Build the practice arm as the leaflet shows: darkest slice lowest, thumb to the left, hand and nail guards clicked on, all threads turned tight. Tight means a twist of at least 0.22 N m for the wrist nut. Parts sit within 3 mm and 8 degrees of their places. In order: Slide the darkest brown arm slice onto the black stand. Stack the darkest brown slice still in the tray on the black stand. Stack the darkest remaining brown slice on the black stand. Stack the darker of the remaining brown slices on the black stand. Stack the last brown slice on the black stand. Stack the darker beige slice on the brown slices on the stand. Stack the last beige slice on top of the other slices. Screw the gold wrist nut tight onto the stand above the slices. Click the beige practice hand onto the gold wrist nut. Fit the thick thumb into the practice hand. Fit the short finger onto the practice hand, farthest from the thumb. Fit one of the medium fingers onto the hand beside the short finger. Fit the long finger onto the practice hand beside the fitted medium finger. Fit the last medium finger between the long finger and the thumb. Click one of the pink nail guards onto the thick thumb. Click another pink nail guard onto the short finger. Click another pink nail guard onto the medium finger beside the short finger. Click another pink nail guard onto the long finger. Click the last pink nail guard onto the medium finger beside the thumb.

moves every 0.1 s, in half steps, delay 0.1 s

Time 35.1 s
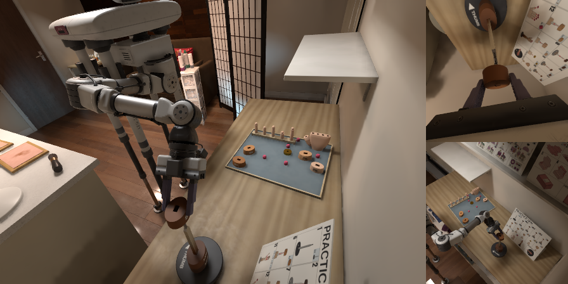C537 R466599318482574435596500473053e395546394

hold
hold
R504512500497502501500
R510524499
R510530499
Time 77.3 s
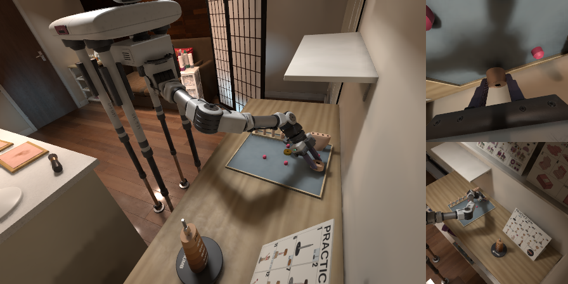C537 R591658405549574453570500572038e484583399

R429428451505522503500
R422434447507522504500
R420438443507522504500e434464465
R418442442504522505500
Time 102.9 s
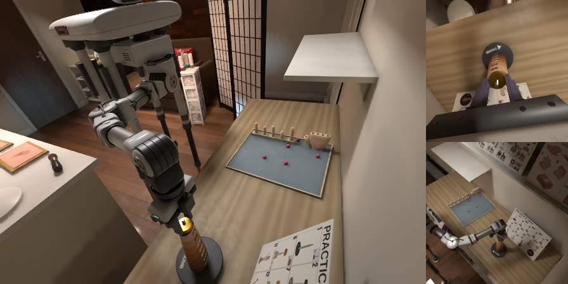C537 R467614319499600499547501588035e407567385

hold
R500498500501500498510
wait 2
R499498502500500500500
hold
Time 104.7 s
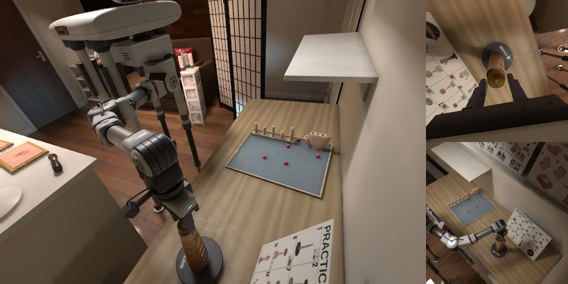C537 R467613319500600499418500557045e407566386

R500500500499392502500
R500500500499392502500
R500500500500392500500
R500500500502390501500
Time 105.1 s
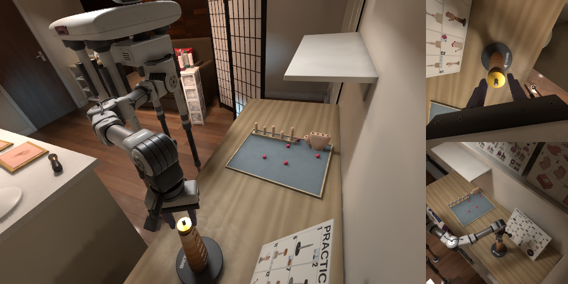C537 R467613319500600499402500483045e407565386

R500500500501390503500
R500500500499392502500
R500500500500392500500e501506498
R500500500500392500500
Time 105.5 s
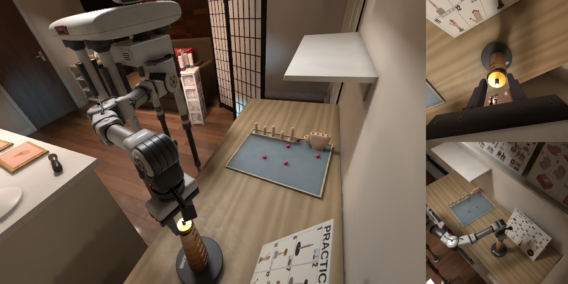C537 R467613319500600499443499418045e407565386

R500500500499392502500
R500500500499392502500
R500500500499392502500
R500500500502392501500
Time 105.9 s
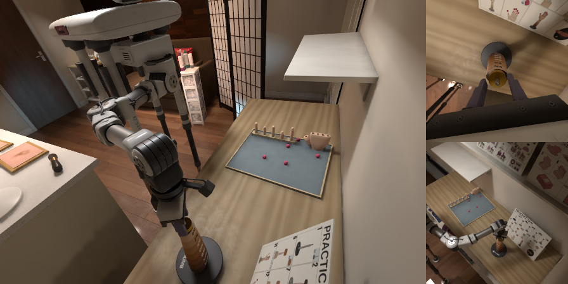C537 R467613319500600499518499402045e407565386

R500500500502392501500
R500500500499392502500
R500500500499392502500
R500500500499392502500
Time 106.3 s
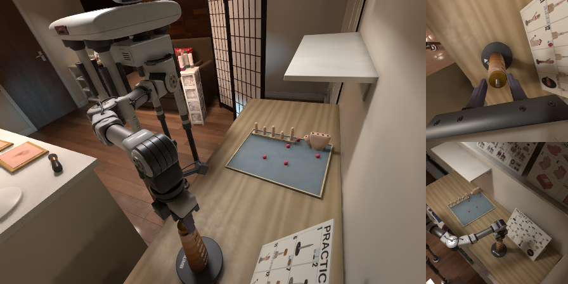C537 R467614319500600499582500443045e407565386

R500500500502390501500
R500500500502398501500
R500500500500436500500
R500500500500476500500
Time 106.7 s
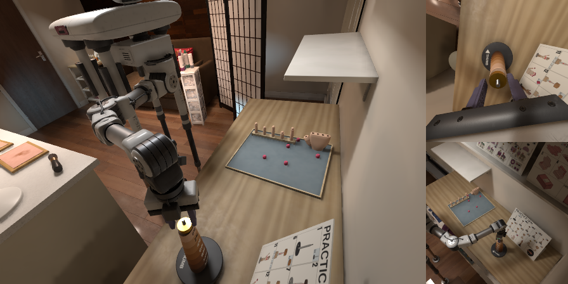C537 R467613319500600500599500516045e407565386

R500500500500496500500
R500500500500500500460
R500500500500500500460
R500500500500500500460
hold
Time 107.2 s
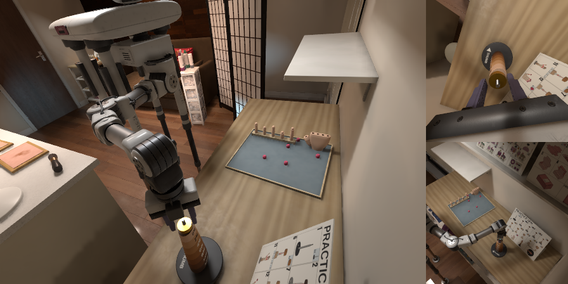C537 R467613319500600500596500527045e407565386

hold
R498500499499500502465
R498500499499508502500
R498500499500544500500e500506500
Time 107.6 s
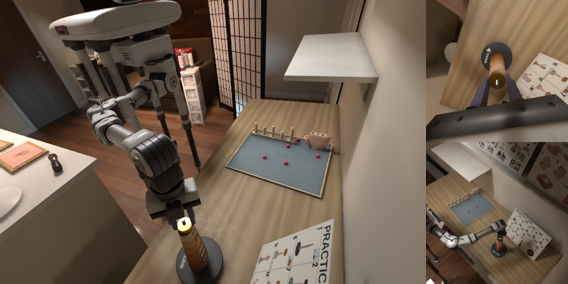C537 R468613319500600500596500527035e407565386

R498500499500584500500
R498500499500604500500
R498500499499610497500
R498500499499610497500
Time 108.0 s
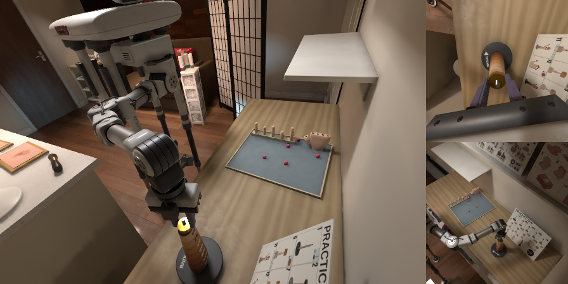C537 R468614319500600500598500479034e407565385

R496498500499610497500
R496498500501610498500
R496498500500610500500e500506500
R495498501500610500500
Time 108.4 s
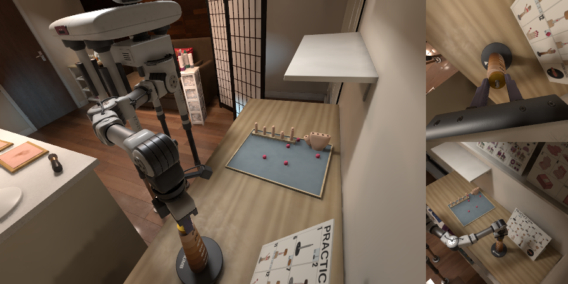C537 R468614319500600500554500416034e407565385

R495498501500610500500
R495498501500610500500
R495498501500610500500
R495498501501610498500
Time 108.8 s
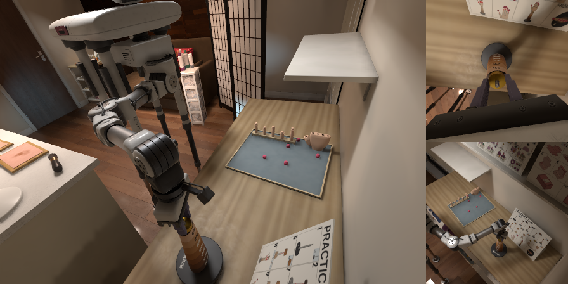C537 R468614319500600499479499402034e407566385

R495498504501610498500
R495498504500612500500
R495498504503610499500
R495498504503610499500
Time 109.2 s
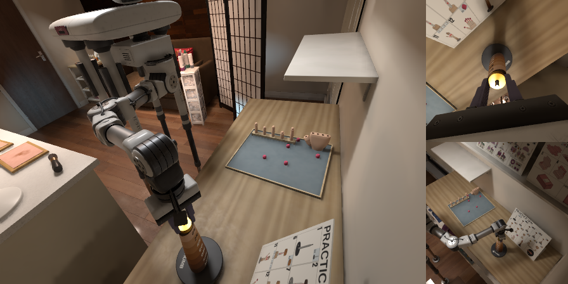C537 R468614318500600499416499446034e407565386

R497498505503610499500e500506500
R497498505501610498500
R498498503501610498500
R500498504501610498500
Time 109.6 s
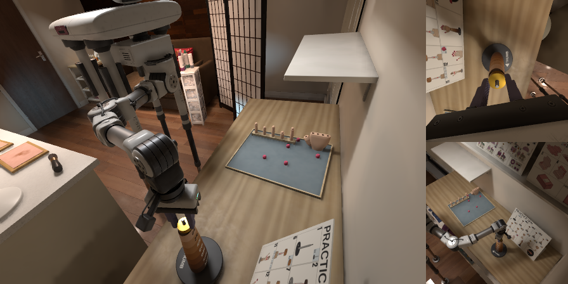C537 R467614318500600499402500522034e407566385

R500498504502610497500
R500498504502608497500
R500498504501608498500
R500498504501610498500
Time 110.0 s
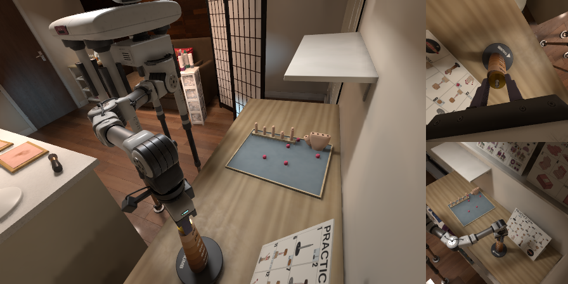C537 R467614318500600499446500584034e407566385

R501498503499610497500e497504501
R501498503499610497500
R501498503501602498500
R501498503501564498500
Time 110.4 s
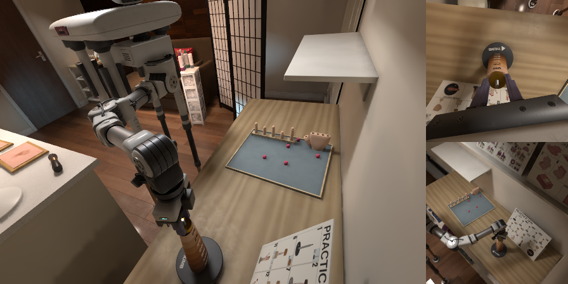C537 R467614319500600499522501598034e407566385

R500498500501526498500
hold
hold
hold
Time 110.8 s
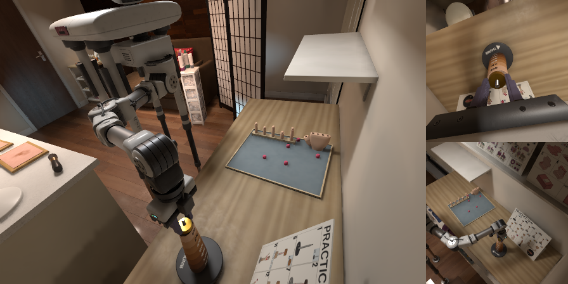C537 R467614319500600499550501587034e407566385

hold
R500496500
hold
hold
R500496500500500500510
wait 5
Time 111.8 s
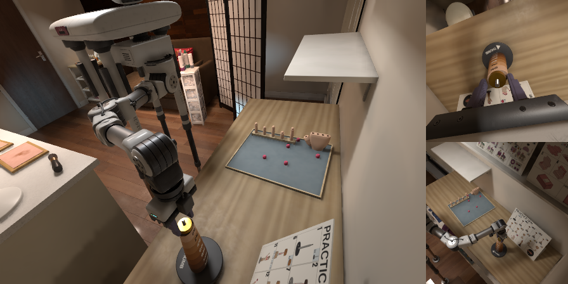C537 R467613319500600499550501587044e407566385

R500500500500476500500
R500500500500434500500
R500500500500404500500
R500500500499394502500
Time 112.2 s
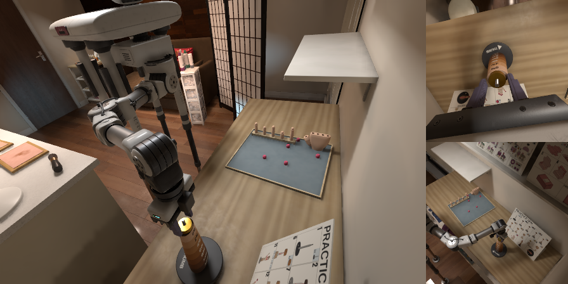C537 R467613319500600499530501595044e407566385

R499500502499392502500
R499500502499390502500
R500500500499390502500
R500500500501392503500
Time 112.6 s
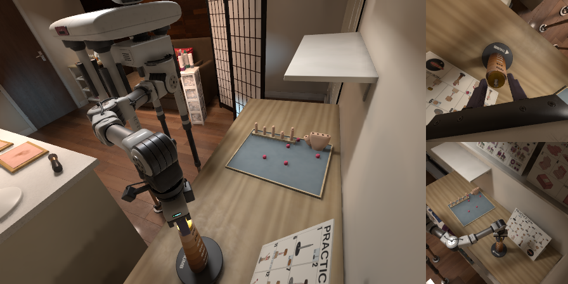C537 R467613319500600499454501589044e406566386

R500502500501392503500e504504498
R500502500500392500500
R500500500500392500500
R500500500499392502500
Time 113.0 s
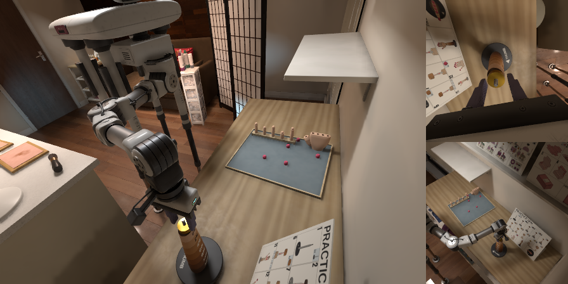C537 R467613319500600499405500531044e407566385

R500500500499392502500
R500500500500392500500
R500500500502392501500
R500500500499392502500
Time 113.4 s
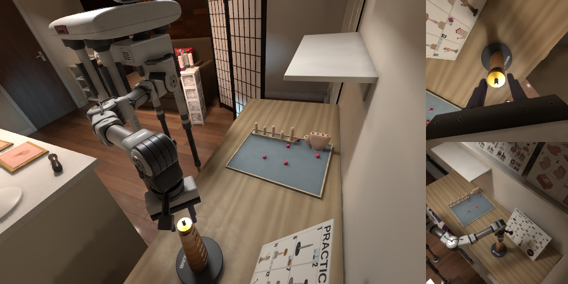C537 R467613319500600499411500455044e406565386

R500500500499392502500
R500500500499392502500
R500500500499390502500e500506500
R500500500500390500500
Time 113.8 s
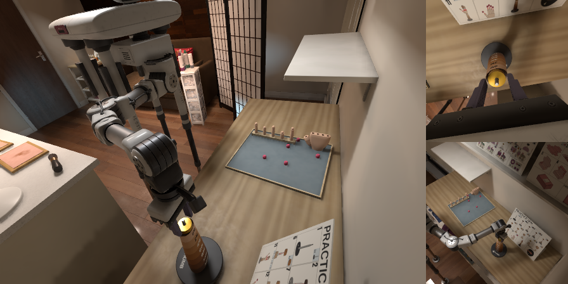C537 R467613319500600499469499405044e407565386

R500500500502392501500
R500498500501392503500
R500502500499392502500
R500502500500392500500
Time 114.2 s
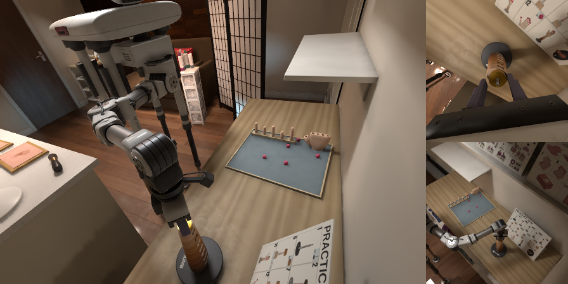C537 R467613319500600499546500411044e407565386

R500500500500392500500
R500500500499392502500
R500500500499392502500
R500500500501392503500
